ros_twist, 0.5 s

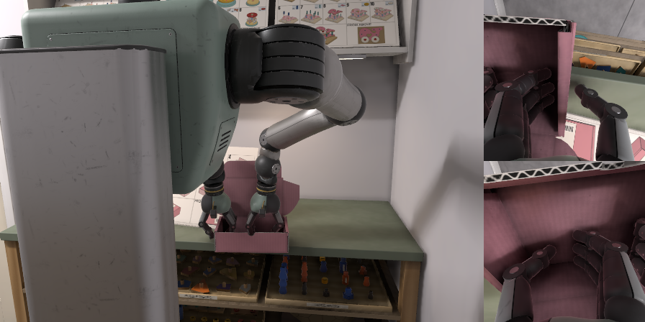R 593 -110 22, 11 8 -99, -13 99 6, 25, tips 0 -22 144, 23 21 146, 0 21 147, -23 21 147. L 568 28 24, 16 -3 -99, -12 99 -5, 31, tips 0 25 145, 23 -28 147, 0 -23 146, -23 -23 146. Base. Camera -551 -300 508, 95 21 -21, 21 -98 -2

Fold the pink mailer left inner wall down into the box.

right_twist: {linear: {x: 0.000, y: 0.000, z: 0.000}, angular: {x: 0.00, y: 0.00, z: 0.00}}
right_gripper: {position: 0.031}
right_thumb: {thumb_x: 0.000, thumb_y: -0.001, thumb_z: 0.002}
right_index: {index_x: 0.000, index_y: 0.000, index_z: 0.002}
right_middle: {middle_x: 0.000, middle_y: 0.000, middle_z: 0.000}
right_ring: {ring_x: 0.000, ring_y: 0.000, ring_z: 0.000}
left_twist: {linear: {x: 0.000, y: 0.001, z: 0.044}, angular: {x: 0.02, y: 0.05, z: 0.00}}
left_gripper: {position: 0.032}
left_thumb: {thumb_x: 0.000, thumb_y: 0.000, thumb_z: 0.000}
left_index: {index_x: 0.000, index_y: 0.008, index_z: 0.000}
left_middle: {middle_x: 0.000, middle_y: 0.000, middle_z: 0.000}
left_ring: {ring_x: 0.000, ring_y: 0.000, ring_z: 0.000}
cmd_vel: {linear: {x: 0.000, y: 0.000}, angular: {z: 0.000}}
